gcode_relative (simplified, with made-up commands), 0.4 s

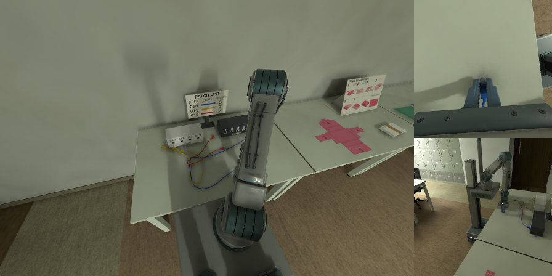R 328 -210 30, -2 -8 -100, -98 22 0, 11. Base. Camera -2 128 813, 63 -19 -76, -29 -96 0

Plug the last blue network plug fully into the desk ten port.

G91 G1 X-4.8 Y-62.6 Z16.4 A0.5 B0.0 C-29.4 S0.4
